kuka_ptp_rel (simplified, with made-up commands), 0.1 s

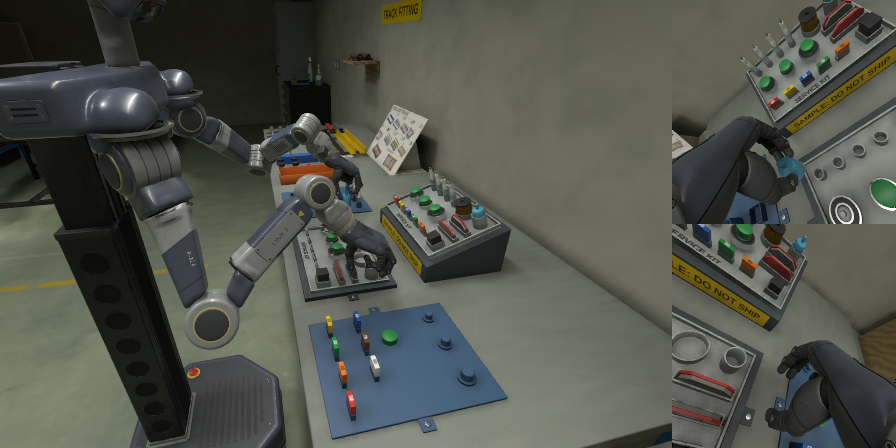R joints 48 30 -57 111 12 -92 26, 493 -224 76, 0 0 -100, 99 -15 0, 48, tips 15 15 124, 24 78 125, 6 79 125, -10 40 66, -21 39 60. L joints 32 54 -65 103 26 -93 46, 527 114 119, 0 0 -100, -100 1 0, 21, tips 15 -29 124, 24 -64 125, 6 -65 125, -10 -43 56, -22 -42 51. Torso joints 599. Base. Camera 286 -843 544, 19 86 -47, 98 -22 -1

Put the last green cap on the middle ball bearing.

R: PTP_REL {A1 1.98, A2 0.01, A3 0.75, A4 -0.47, A5 1.06, A6 0.60, A7 -1.83}
R: GRIP(48.3)
L: PTP_REL {A1 -4.45, A2 0.98, A3 0.21, A4 -1.97, A5 -0.83, A6 -0.68, A7 2.74}
L: GRIP(5.7)
